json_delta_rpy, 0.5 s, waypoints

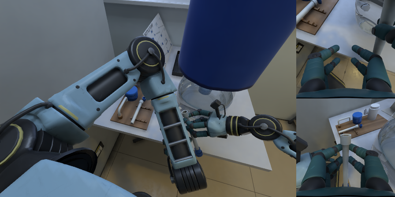R 431 77 872, -7 84 -54, 99 0 -13, 8, tips 19 -12 129, 19 12 130, -19 12 131, -19 -12 130. L 377 86 785, 62 35 -70, 60 -79 13, 28, tips 19 22 131, 19 -22 131, -19 -22 131, -19 22 131. Base. Head 35 48. Camera 118 44 1313, 55 38 -74, 57 -82 0

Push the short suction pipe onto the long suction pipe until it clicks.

{"right": {"position": {"x": -0.4, "y": 1.4, "z": 0.0}, "grip": 0.00, "thumb": {"thumb_x": 0.0, "thumb_y": 27.3, "thumb_z": -17.7}, "index": {"index_x": 0.0, "index_y": -42.0, "index_z": -34.0}, "middle": {"middle_x": 0.0, "middle_y": -42.0, "middle_z": -36.0}, "ring": {"ring_x": 0.0, "ring_y": 42.7, "ring_z": -34.4}}, "left": {"position": {"x": 27.2, "y": 169.7, "z": -12.0}, "rotation": {"roll": -12.1, "pitch": 38.9, "yaw": -18.6}, "thumb": {"thumb_x": 0.0, "thumb_y": 0.7, "thumb_z": -0.2}, "index": {"index_x": 0.0, "index_y": -0.5, "index_z": -0.4}, "middle": {"middle_x": 0.0, "middle_y": -0.2, "middle_z": -0.7}, "ring": {"ring_x": 0.0, "ring_y": 0.4, "ring_z": -0.4}}}
